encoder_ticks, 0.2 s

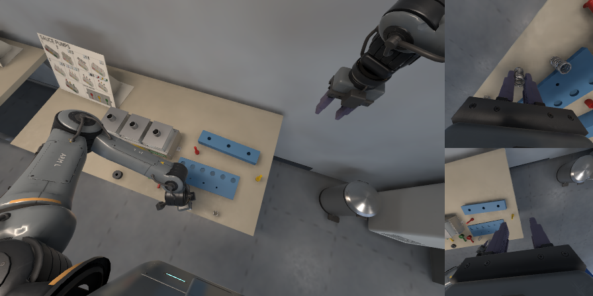R joints 125 20 -126 81 -74 36 -34, 570 -181 459, 0 0 -100, -2 -100 0, 46. L joints 64 40 -121 121 -55 -41 103, 219 186 53, 0 0 -100, 87 50 0, 22. Torso joints 510. Base. Head 19 69. Camera 213 18 867, 34 12 -93, 32 -95 0
3472,2276,620,2966,1209,2453,1666,46,2774,2506,667,3420,1423,1585,3218,22,510,0,0,2048,2263,2829

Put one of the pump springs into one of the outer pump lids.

3472,2276,620,2966,1209,2453,1666,46,2828,2553,688,3483,1360,1618,3251,14,510,0,0,2048,2263,2827
